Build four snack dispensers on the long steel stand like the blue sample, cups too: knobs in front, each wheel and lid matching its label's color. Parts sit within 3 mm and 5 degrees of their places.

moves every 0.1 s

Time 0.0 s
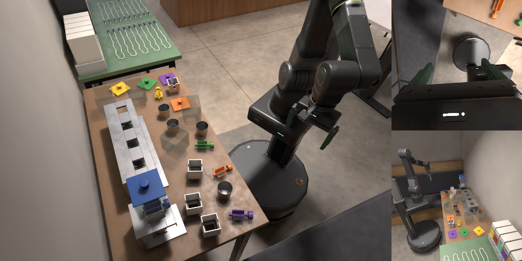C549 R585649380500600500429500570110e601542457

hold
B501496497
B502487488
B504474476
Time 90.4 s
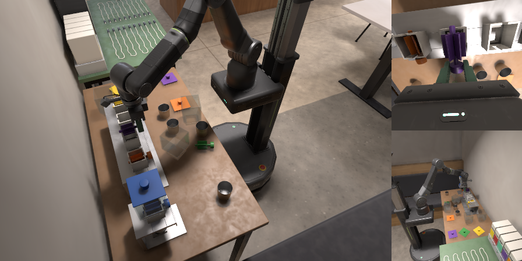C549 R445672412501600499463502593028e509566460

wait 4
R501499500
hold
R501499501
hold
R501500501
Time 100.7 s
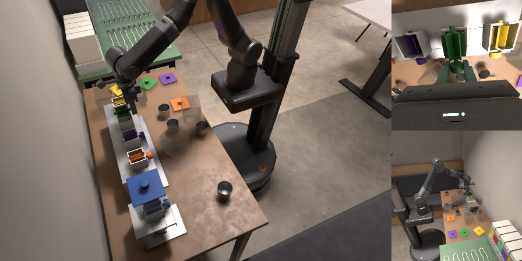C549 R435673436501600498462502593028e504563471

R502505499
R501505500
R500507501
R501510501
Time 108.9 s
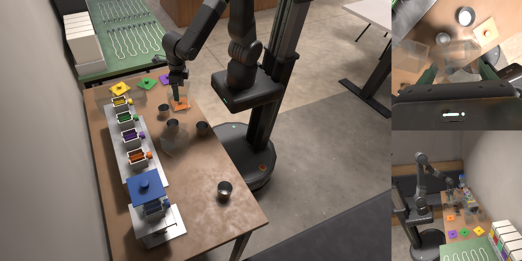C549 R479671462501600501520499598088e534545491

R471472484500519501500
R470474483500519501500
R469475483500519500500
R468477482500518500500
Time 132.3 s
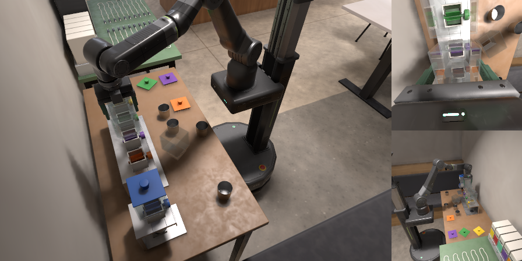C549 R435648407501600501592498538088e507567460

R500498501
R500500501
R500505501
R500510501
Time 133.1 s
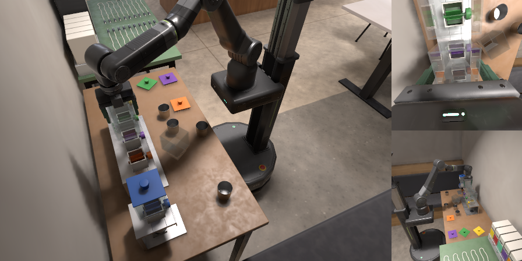C549 R435653407501600501592499538088e506568459

R501502501
R501502501
R501503501
R500503501
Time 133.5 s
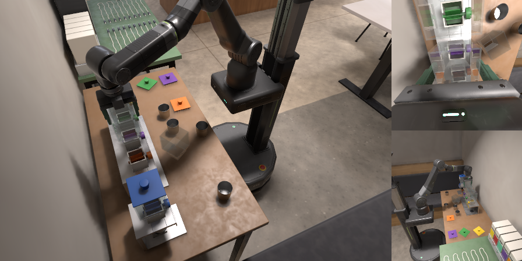C549 R435654407501600501592498538088e506568459

R500503501
R500502501
R501501501
hold
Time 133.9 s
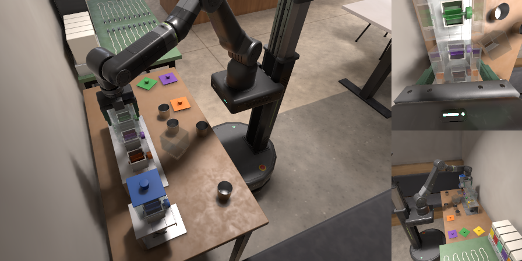C549 R435655407501600501592499538088e506569458

hold
hold
R500500501500499500520
hold
hold
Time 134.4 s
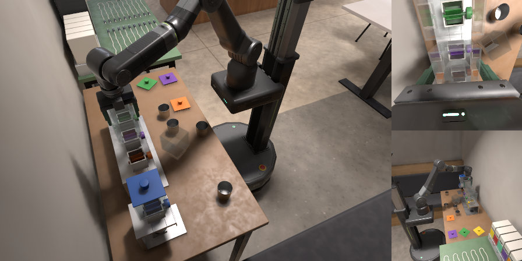C549 R435655407501600501592498539088e505569458

hold
hold
hold
R501494502500501500500
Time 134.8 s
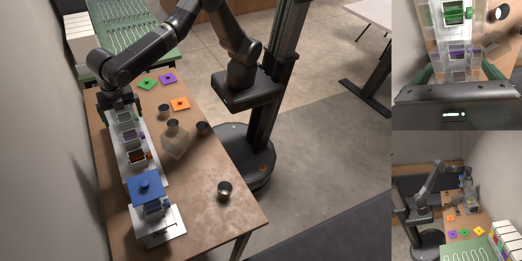C549 R435656407501600501592498539108e505569458

R501486502
R502476503500501499500
R505467503500500499500
R513467505500498500500
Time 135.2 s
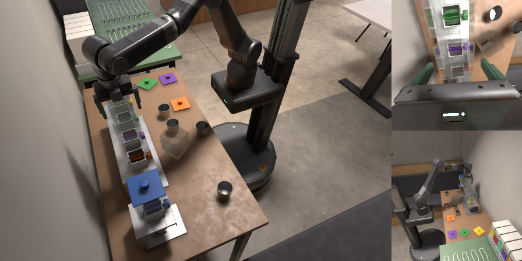C549 R436645407502600501592498538108e507567460

R527474510500495500500
R539484514500492500500
R546491516500490500500
R548499516500489500500
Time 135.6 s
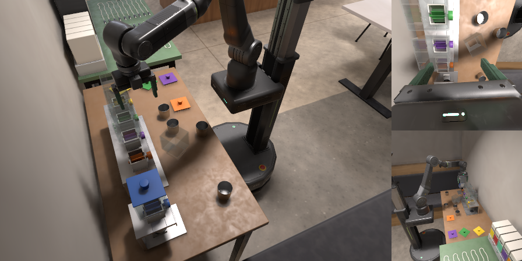C549 R453639413502600501587498550108e519557468

R547509516500488500500
R542521515500488500500
R534532512500488500500
R525541509500488500500
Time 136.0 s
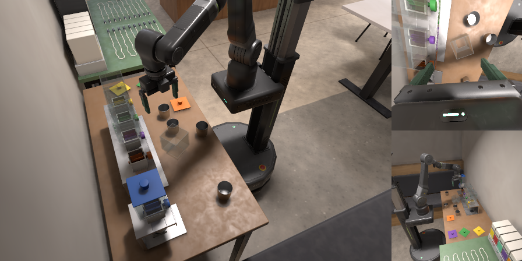C549 R470650418501600501576499565108e529551475

R518546506500489500500
R513548505500489500500
R509549504500488500500
R506548503500489500500
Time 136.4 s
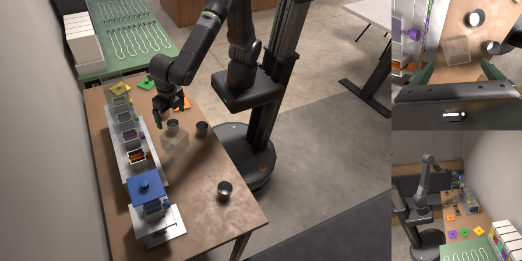C549 R475671420501600502564498577108e527553469

R504545502499491500500
R502537501499494500500
R501526501
R501514501
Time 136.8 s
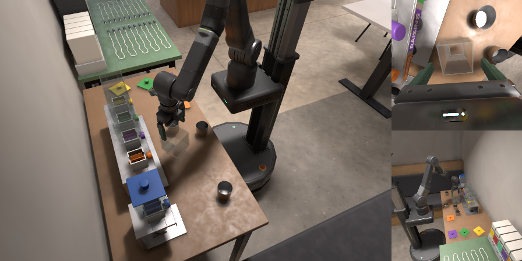C549 R475686420501600501558498582108e522559461

R501505502500500500500
hold
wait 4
R500499502
hold
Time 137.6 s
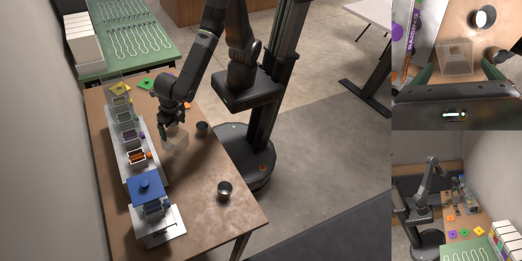C549 R475687420501600501558498582108e522559461

hold
hold
R501506500
R501514499
R501521499
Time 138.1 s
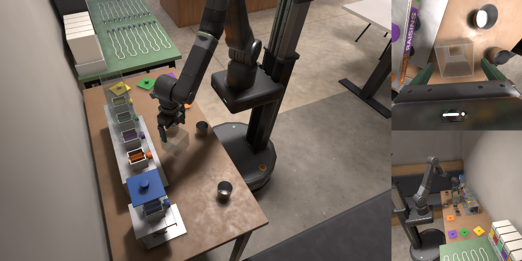C549 R475690420501600501558498582108e521561459

R501523500
R501520501
R501515501
R501508502
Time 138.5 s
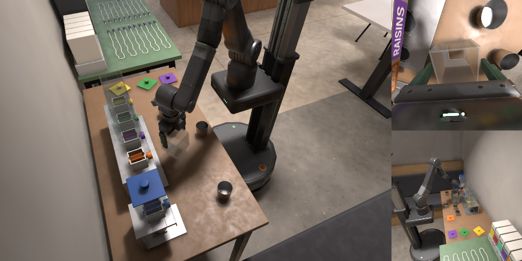C549 R476698420501600502558498582108e518565454

hold
hold
R500499501500500500469
hold
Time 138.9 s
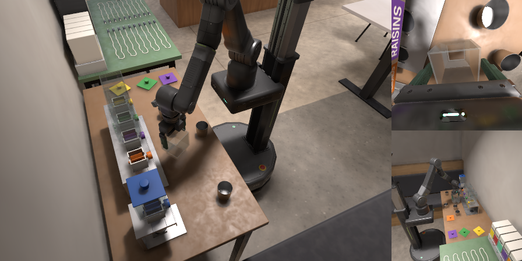C549 R475699420501600502558498582108e517566454

hold
hold
R501499501
hold
hold
